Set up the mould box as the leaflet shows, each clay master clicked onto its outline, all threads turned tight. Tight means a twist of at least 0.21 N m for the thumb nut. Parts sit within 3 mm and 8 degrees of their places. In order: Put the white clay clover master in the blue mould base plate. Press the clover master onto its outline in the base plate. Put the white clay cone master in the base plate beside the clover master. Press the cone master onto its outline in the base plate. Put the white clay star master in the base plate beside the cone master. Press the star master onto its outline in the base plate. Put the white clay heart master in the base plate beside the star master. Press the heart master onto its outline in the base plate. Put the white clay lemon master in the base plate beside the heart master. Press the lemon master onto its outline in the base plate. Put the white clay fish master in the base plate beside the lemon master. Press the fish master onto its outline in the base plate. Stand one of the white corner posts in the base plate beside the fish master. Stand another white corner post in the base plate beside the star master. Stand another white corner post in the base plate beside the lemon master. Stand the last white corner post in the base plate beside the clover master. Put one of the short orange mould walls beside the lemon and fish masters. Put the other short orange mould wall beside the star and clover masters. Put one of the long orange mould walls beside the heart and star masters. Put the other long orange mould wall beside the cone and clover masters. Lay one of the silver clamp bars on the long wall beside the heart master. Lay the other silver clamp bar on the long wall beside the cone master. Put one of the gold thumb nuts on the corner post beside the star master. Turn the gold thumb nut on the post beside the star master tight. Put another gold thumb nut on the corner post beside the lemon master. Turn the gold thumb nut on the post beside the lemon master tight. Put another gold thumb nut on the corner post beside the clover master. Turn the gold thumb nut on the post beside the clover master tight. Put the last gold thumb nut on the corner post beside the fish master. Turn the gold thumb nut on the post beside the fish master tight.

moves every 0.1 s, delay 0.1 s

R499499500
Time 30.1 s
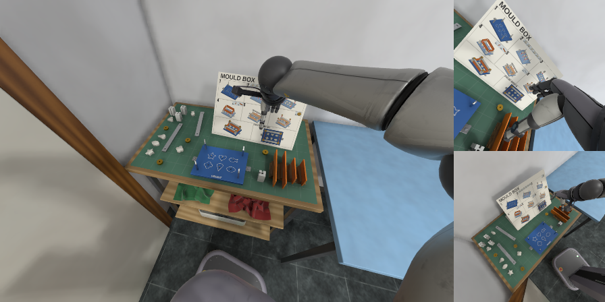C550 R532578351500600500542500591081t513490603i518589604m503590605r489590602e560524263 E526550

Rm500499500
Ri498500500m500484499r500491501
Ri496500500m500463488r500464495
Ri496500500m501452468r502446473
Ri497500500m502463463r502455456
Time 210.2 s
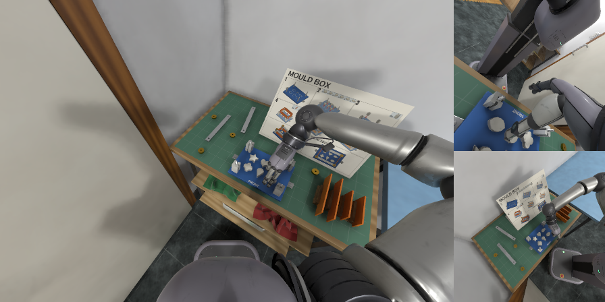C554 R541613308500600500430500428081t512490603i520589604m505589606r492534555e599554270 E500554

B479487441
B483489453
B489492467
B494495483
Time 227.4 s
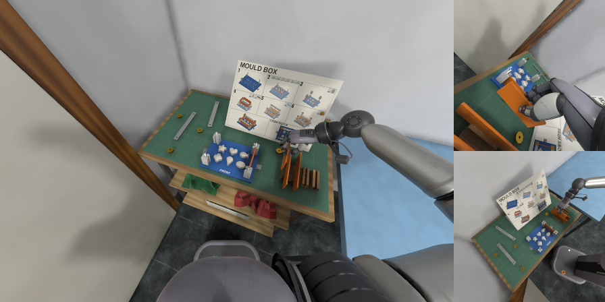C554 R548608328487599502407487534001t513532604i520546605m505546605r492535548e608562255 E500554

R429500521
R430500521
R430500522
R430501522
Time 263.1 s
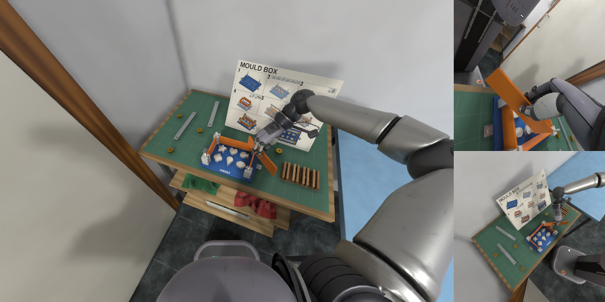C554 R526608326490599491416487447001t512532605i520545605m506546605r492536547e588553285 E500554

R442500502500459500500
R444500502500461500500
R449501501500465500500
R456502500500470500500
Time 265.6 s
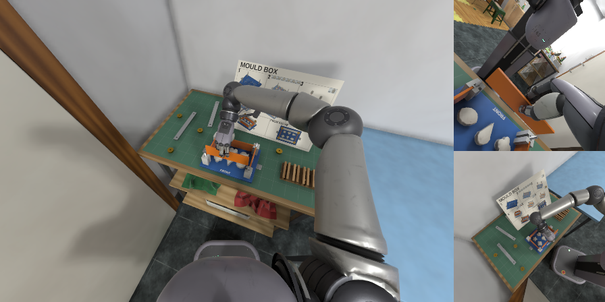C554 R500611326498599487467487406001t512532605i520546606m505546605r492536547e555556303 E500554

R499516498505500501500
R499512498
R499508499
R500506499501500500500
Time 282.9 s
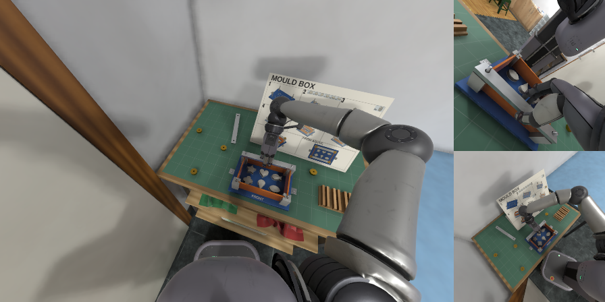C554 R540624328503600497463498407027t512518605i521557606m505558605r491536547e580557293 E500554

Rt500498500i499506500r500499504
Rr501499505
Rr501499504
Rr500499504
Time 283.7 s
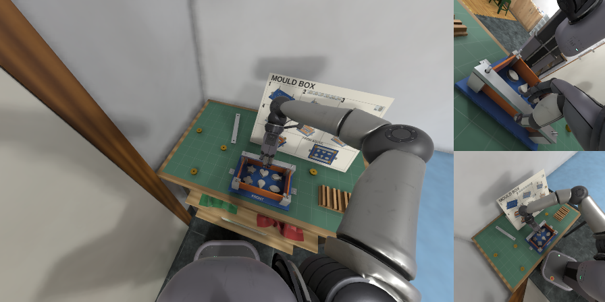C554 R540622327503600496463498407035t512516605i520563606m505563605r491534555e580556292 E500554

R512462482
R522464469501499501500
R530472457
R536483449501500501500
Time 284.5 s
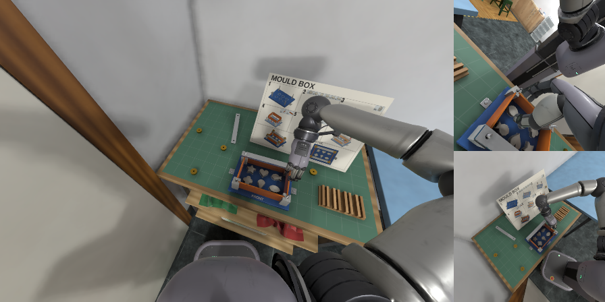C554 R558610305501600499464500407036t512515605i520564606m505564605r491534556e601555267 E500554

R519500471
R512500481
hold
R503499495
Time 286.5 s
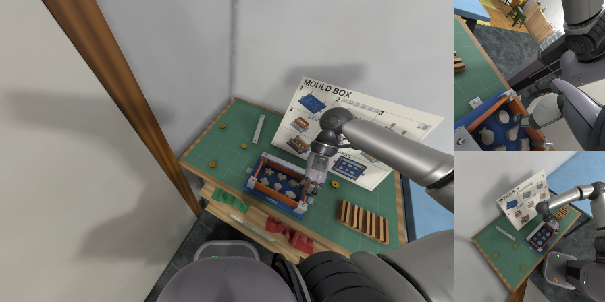C554 R563610297500600500464500407036t512515605i520564606m505564605r491534556e605560260 E500554

B492497561
B493498550
B495499537
B497499521
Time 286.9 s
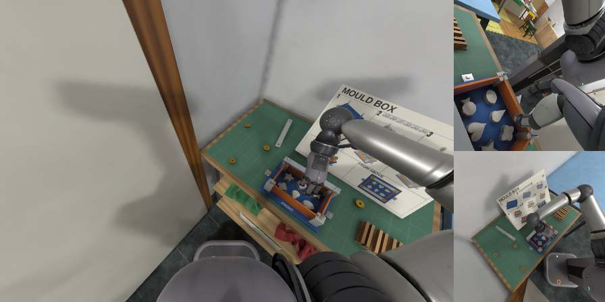C554 R563610297500600500464500407036t512515605i520564606m505564605r491534556e606560259 E500554

B499499510
B499498514
B499497528
R499499500 B498495544
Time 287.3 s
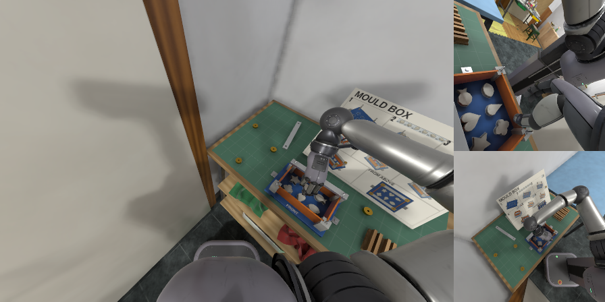C554 R563610297500600500464500407036t512515605i520564606m505564605r491534556e606560259 E500554

B498493557
B497492566
B497492570
B497492569
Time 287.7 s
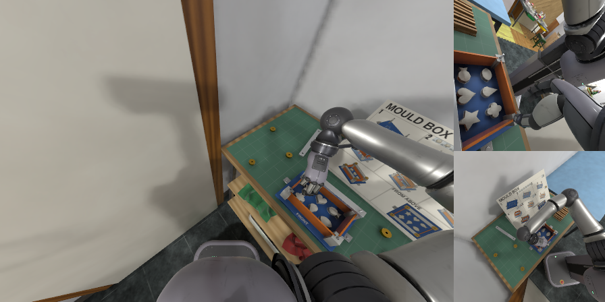C554 R564610297500600500464500407036t512515605i520564606m505564605r491534556e606560258 E500554

B497492564
B498493555
B498495543
B499497528
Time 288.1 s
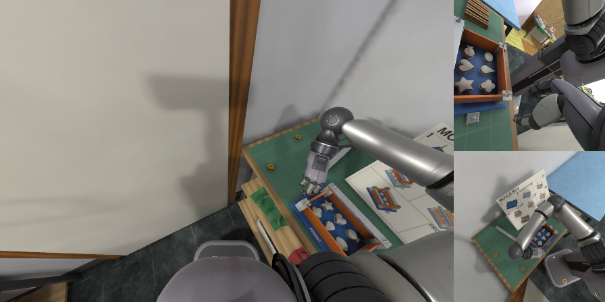C554 R563610297500600500464500407036t512515605i520564606m505564605r491534556e606560259 E500554

B500499512
hold
hold
hold
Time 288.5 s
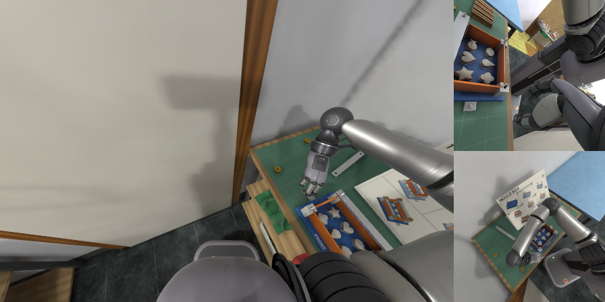C554 R563610297500600500464500407036t512515605i520564606m505564605r491534556e606560258 E500554

hold
R502499502500507500500
R506499504500515500500
R511499506500526500500
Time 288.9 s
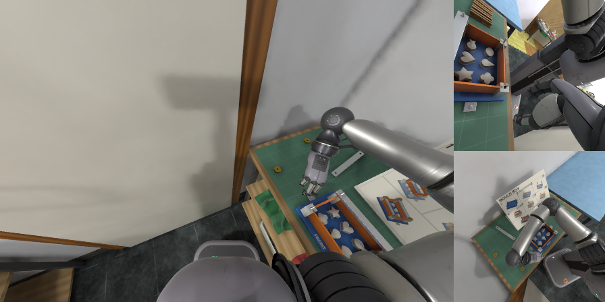C554 R564610297500600500461500408036t512515605i520564606m505564605r491534556e607560258 E500554

R514500508500534500500
R517500509500540500500
R518500510500543500500
R518500511500544500500
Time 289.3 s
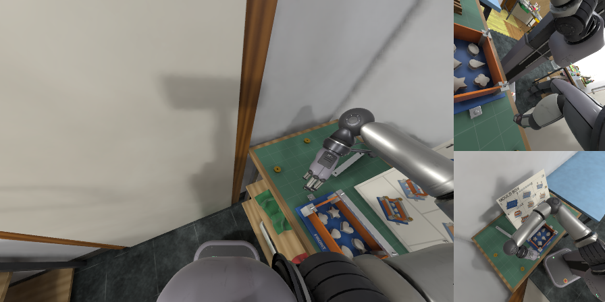C554 R569610300500600500426500432036t512515605i520564606m505564605r491534556e609566250 E500554

R518499511500544500500
R518499511500544500500
R519499511500544500500
R519499511500544500500
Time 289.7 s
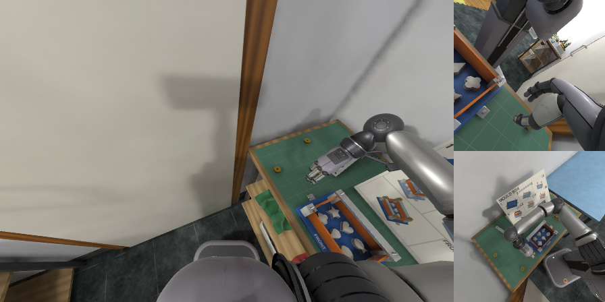C554 R575610304500600500403500474036t512515605i520564606m505564605r491534556e611574241 E500554

R519499511500544500500
R518500511500544500500
R518500511500544500500
R518500511500544500500
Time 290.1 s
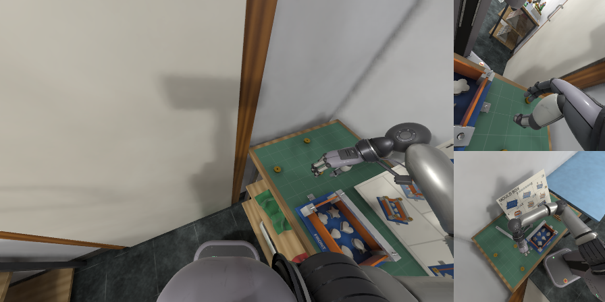C554 R580610307500600500401500516036t512515605i520564606m505564605r491534556e610580236 E500554

R519499511500544500500
R519499511500544500500
R519499511500544500500
R518499511500544500500
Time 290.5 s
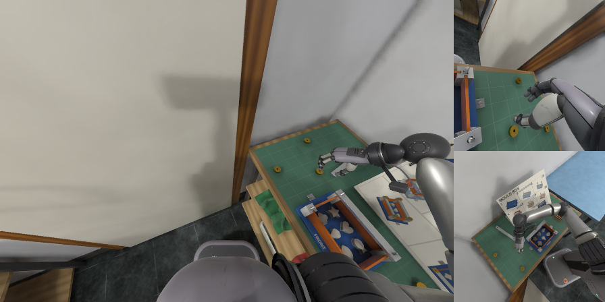C554 R587610310500600500420500560036t512515605i520564606m505564605r491534556e609586229 E500554

R518499511500545500500
R518499511500545500500
R519499511500545500500
R519499511500544500500
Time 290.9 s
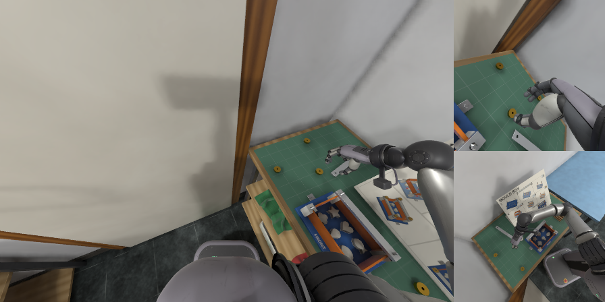C554 R593610314500600499457500590036t512515605i520564606m505564605r491534556e608589225 E500554

R518499511500544500500
R518499511500544500500
R518499512501544500500
R519499511501544499500e504491510
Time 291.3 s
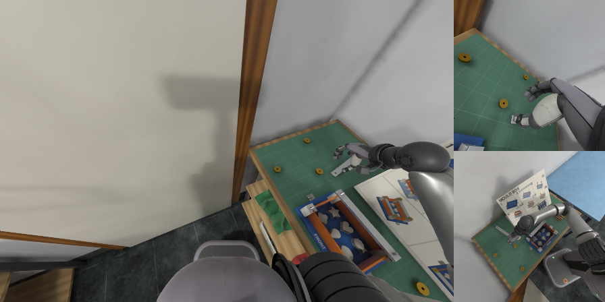C554 R599610317499600499503501600036t512515605i520564606m505564605r491534556e608588224 E500554

R518500511501545499500e505488515
R518499511500545499500e506485520
R518499512500545500500e506482525
R519499512500545500500
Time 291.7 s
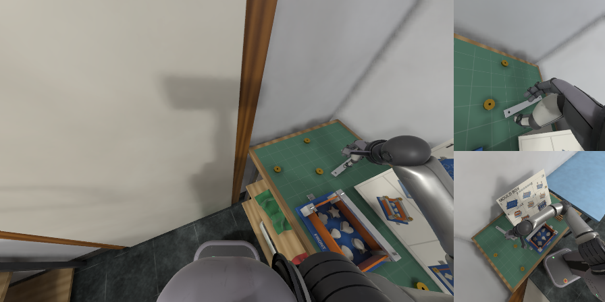C554 R605610321500600499549501587036t512515605i520564606m505564605r491534556e609584228 E500554

R519499512501544499500
R519499511500544499500
R519499511500544499500
R518499511500545499500
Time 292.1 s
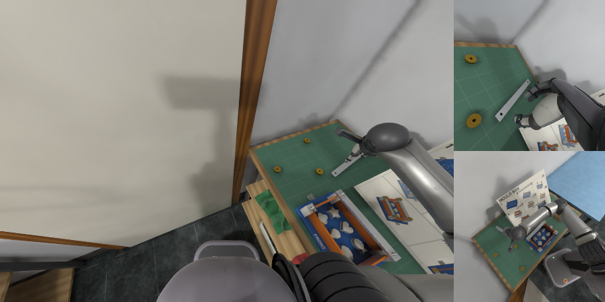C554 R612610325499600499587501549036t512515605i520564606m505564605r491534556e611575240 E500554

R518499511500545499500
R518499511501545499500
R518498511501545499500
R518499511500544499500
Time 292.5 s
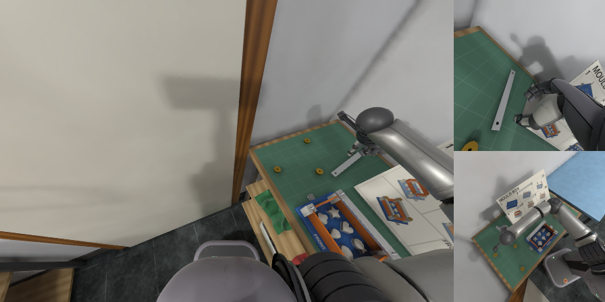C554 R618610328499600500600501503036t512515605i520564606m505564605r491534556e609565253 E500554

R518498511500544499500
R518498511500544499500e481488544
R518499511500544499500e478493545
R518504511500544500500
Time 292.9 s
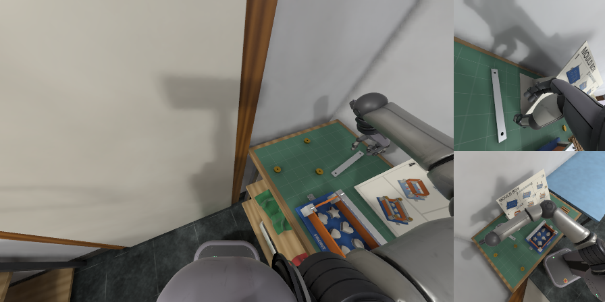C554 R624610332500600499590500456036t512515605i520564606m505564605r491534556e603559267 E500554

R517512511500543500500
R515529509501538500500
R512544507501531499500
R508550504501520499500
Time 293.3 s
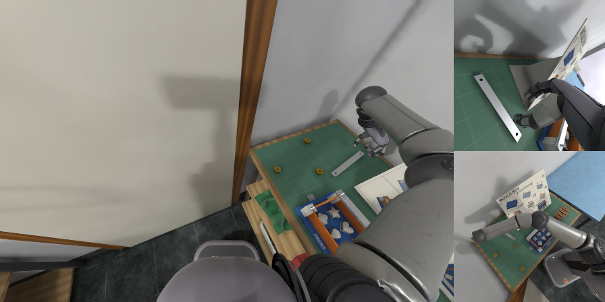C554 R629617335499600499563500423036t512515605i520564606m505564605r491534556e594563281 E500554

R504547502500511499500
R502535500
R500523499
R500513499
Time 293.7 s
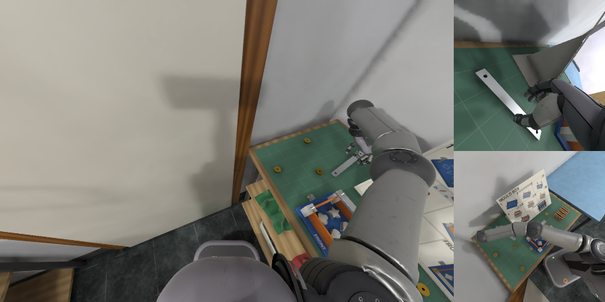C554 R630630336500600499556500417036t512515605i520564606m505564605r491534556e589570287 E500554

R499507499
hold
R499501499
hold
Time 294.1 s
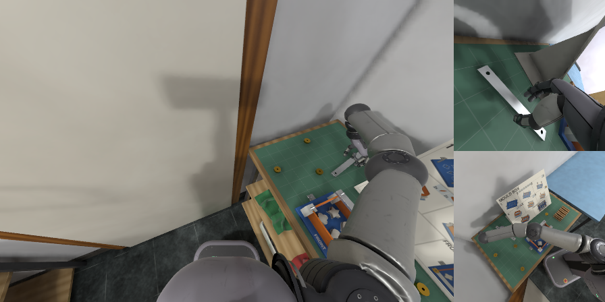C554 R630632336500600499556500417036t512515605i520564606m505564605r491534556e589571287 E500554

R499500499
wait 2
R501506498501501500500
R503513496t500505500i500495500m500496500
R503516495i500494500m500495500
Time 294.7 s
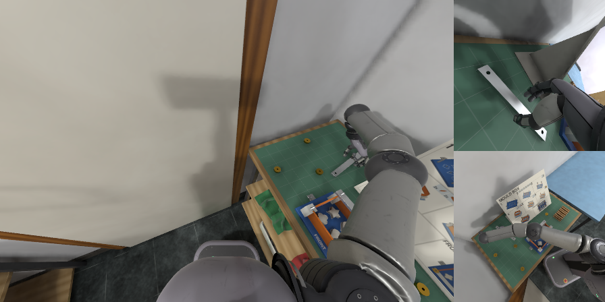C554 R630633336500600500556500417036t512515605i520564606m505564605r491534556e589571287 E500554

R502515496t500505500i500494500m500495500
R500510498t500505500i500494500m500495500
R499505499t500504500i500494500m500495500
Rt500504500i500494500m500495500
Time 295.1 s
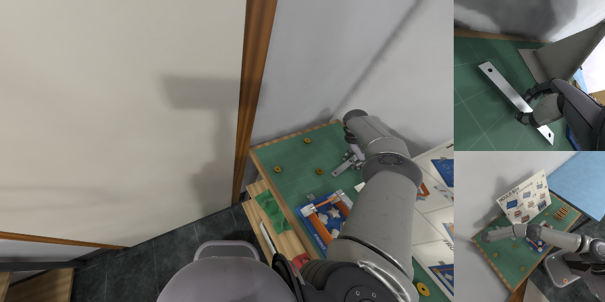C554 R631638335500600500555500416023t512521605i520556606m505557605r491534556e588574287 E500554

Rt500504500m500495500
Rt501500500i500499500m500495500
Rt500503499i500497499m500499499
Rt501508498i499495498m500498498r500500498
Rt501511497i499494498m500498498
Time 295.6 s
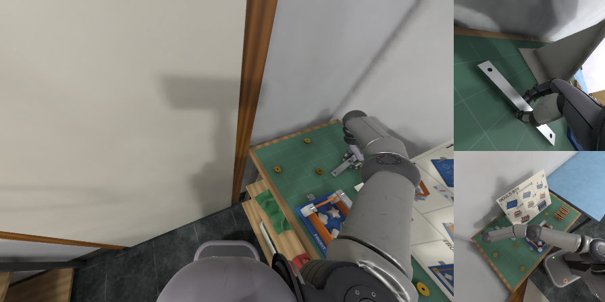C554 R631639335500600500555500416019t513522605i520553605m505553605r491534555e588574287 E500554

R499497499m500497499r500500497
R499488499
R499474499m500496499r500500498
R497456499500499499500r500500498e511479488
R492442498500497500500
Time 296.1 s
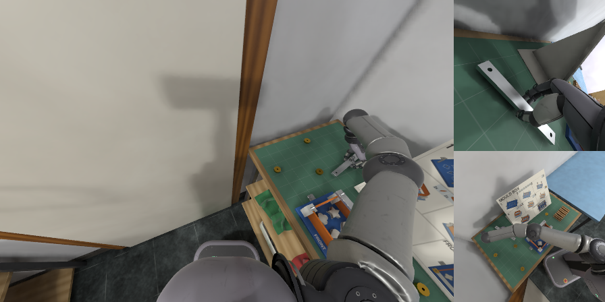C554 R631635334500600500555500416018t512523604i520553606m505553605r491534552e590571286 E500554

R479438495500491500500r500500498
R464442493500484500500e521461467
R448457490500476499500r500501498e520463464
R436473488500471500500e514465467
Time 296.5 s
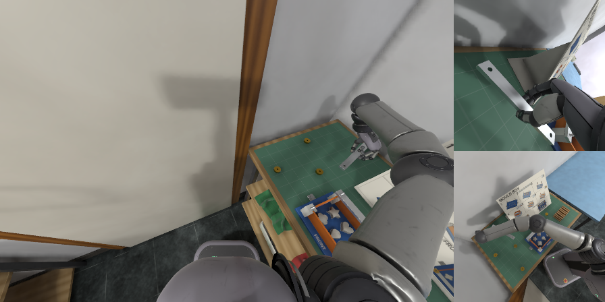C554 R625617334500600500564500423018t512523604i520553606m505553605r491534550e596559277 E500554

R429487487500467500500e508468474
R426495486500466501500r500501498e502470481
R425499486499466501500e499475487
R425500486499466501500
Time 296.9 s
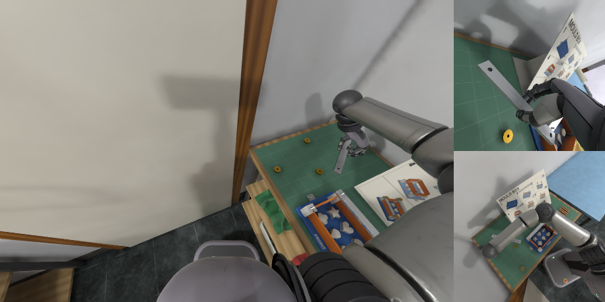C554 R604612330501600501586500449018t512523604i520553605m505553605r491535548e598550270 E500554

R425500486499466500500
R425500486499465500500
R425500487500465500500e489487508
R425500487500465501500e486487512
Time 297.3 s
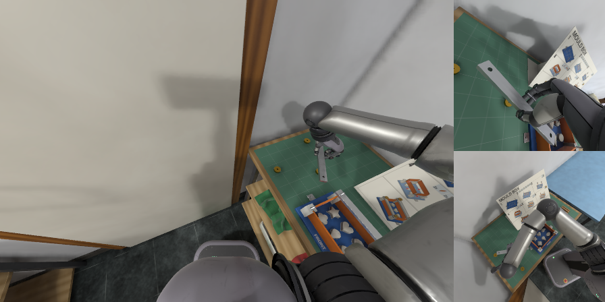C554 R581612326501600500599499484018t512523604i520553605m505553605r491535547e596545270 E500554

R425500487500465501500e482487516
R425499487499466501500e477485520
R425499487499466500500e472485523
R425499487499465500500e468485525
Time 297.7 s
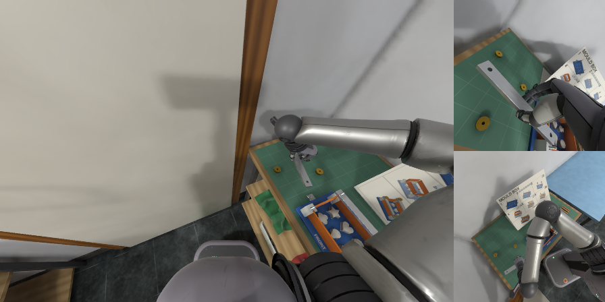C554 R560612323500600501598500517018t512523604i520553605m505553605r491535547e591541274 E500554

R425500487499465500500e465485525
R425500487500465501500e462486525
R425500487500466501500e459488525
R425499487500466501500e457490523
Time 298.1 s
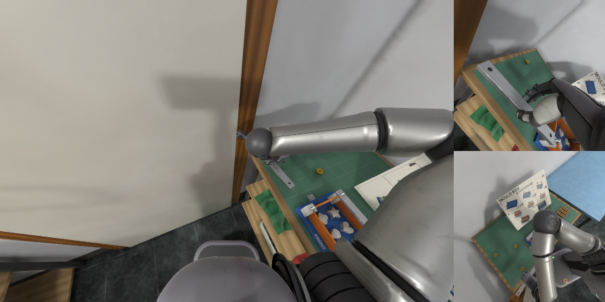C554 R534612318501600500583499556018t512523604i520553605m505553605r491535547e577535284 E500554

R426500487499466501500e455492522
R427500488499466500500e454494520
R433500489499469500500e458496517
R441499490500472500500
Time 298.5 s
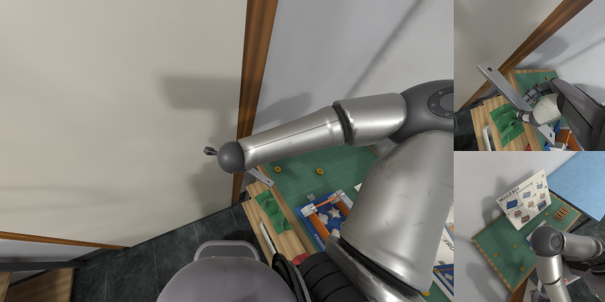C554 R512612314500600500557500582018t512523604i520553605m505553605r491535547e563533291 E500554

R454499492500478501500
R467499494500485501500
R480499496500491501500
hold
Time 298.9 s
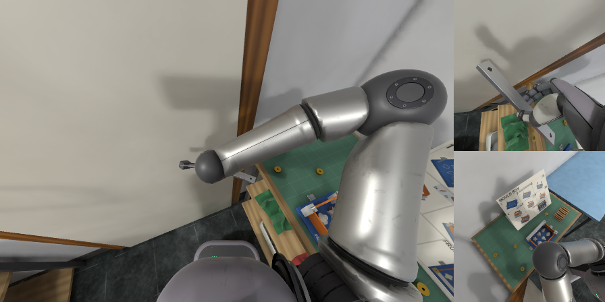C554 R498612312500600500536500593018t512523604i520553605m505553605r491535547e555532293 E500554

hold
hold
hold
hold
B498500492
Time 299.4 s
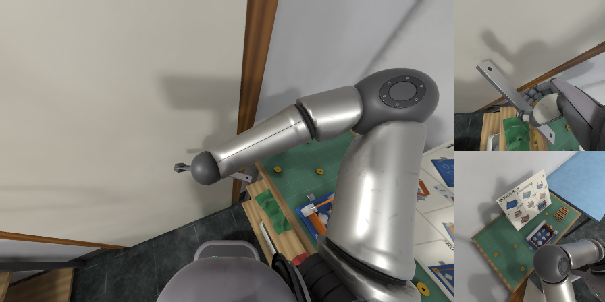C554 R496612311500600500534500594018t512523604i520553606m505553605r491535547e555532293 E500554

B494500477
B490501461
B486501447
B484501437
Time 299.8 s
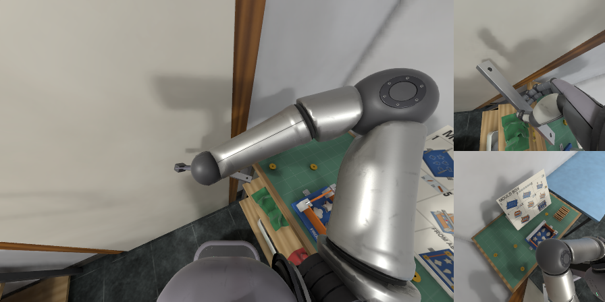C554 R496612311500600500534500594018t512523604i520553606m505553605r491535547e556532290 E500554

R499499499 B482501432
B482502430
B483502432
B485502439
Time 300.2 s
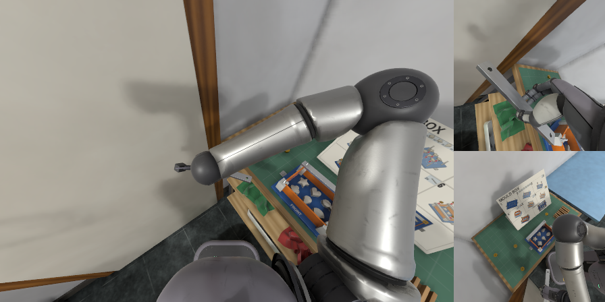C554 R496612311500600500534500594018t512523604i520553606m505553605r491535547e554532293 E500554

B487501450
B490500463
B495500479
B499499490
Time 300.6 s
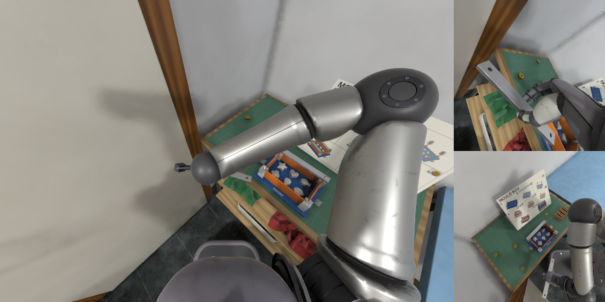C554 R496612312500600500534500594018t512523604i520553605m505553605r491535547e555532293 E500554

B501496486
B501492472
B501488456
B501484443
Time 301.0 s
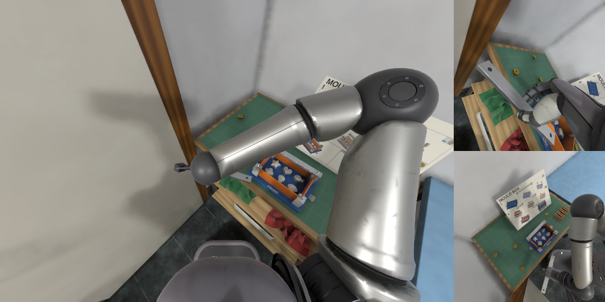C554 R496612311500600500534500594018t512523604i520553606m505553605r491535547e557532292 E500554

B502481434
B502480429
B502481430
B501482435
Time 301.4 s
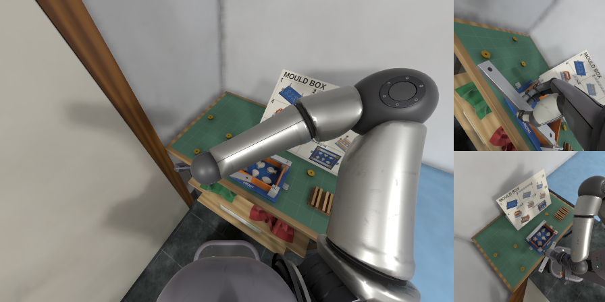C554 R496612311500600500534500594018t512523604i520553605m505553605r491535547e557532291 E500554

B501484443
B501488455
B501492471
B501497487
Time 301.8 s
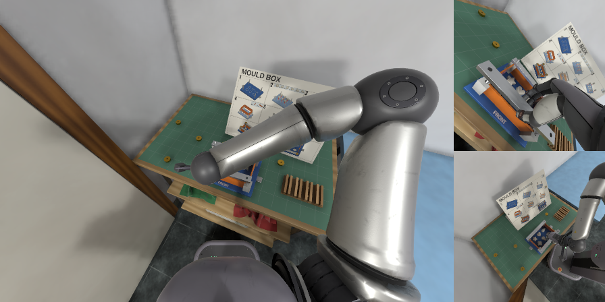C554 R496612311499600500534500594018t512523604i520553605m505553605r491535547e555532293 E500554

hold
hold
hold
hold
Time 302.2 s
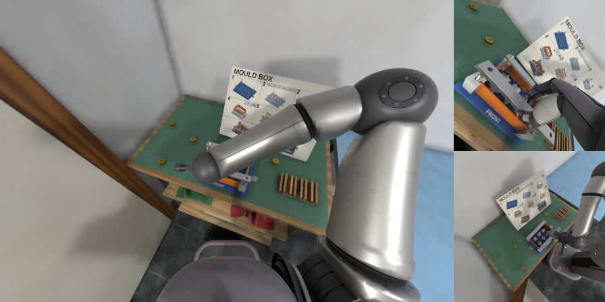C554 R496612311500600500534500594018t512523604i520553605m505553605r491535547e555532293 E500554

R496502501500499500500
R493505502500498500500
R492507502
R495507501
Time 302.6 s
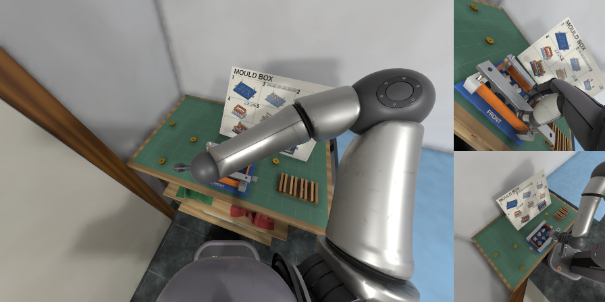C554 R495613312500600500533500594018t512523604i520553605m505553605r491535547e553533294 E500554

R498506500
R499504500
hold
R499501500
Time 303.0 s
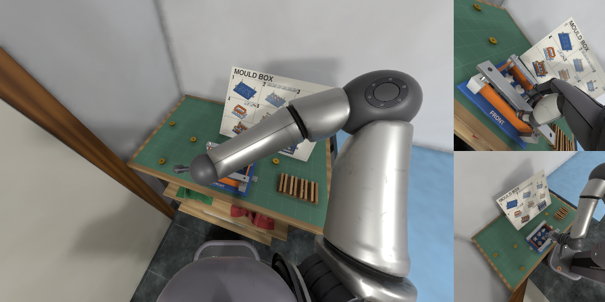C554 R494615312500600500532500595018t512523604i520553605m505553605r491535547e552534294 E500554

hold
hold
hold
R500502500500501499500t500509498i500495499m500495498r500501499
R500504500500501498500
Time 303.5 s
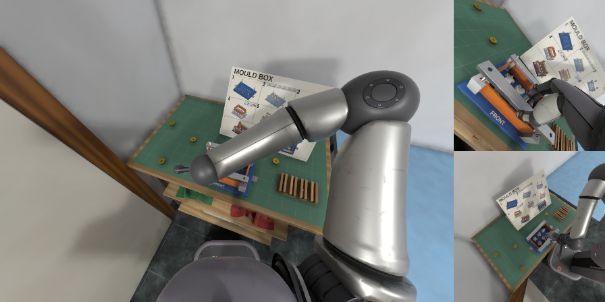C554 R494616312500600500532500595018t512523604i520553605m505553605r491535547e552534294 E500554

R500505500
R500504500
R500504500
R500505500
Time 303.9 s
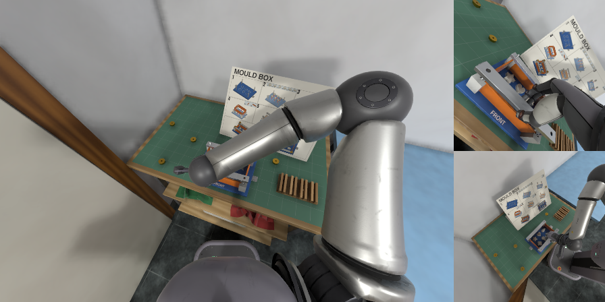C554 R494617312501600500533500594018t512522604i521553606m506553605r491536546e551534295 E500554

R500506500
R499506499
R499505499
R499505499t502509498m499496498
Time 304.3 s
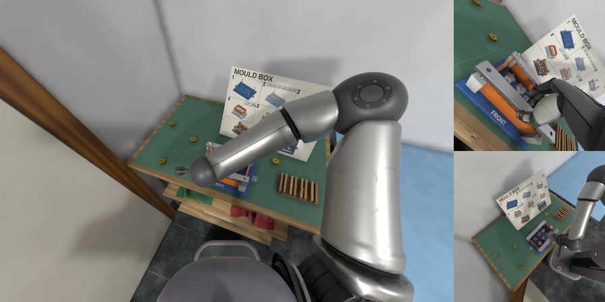C554 R494619313501600500533500594018t512523604i520552606m506553605r491536546e550535296 E500554

hold
hold
hold
R500499499
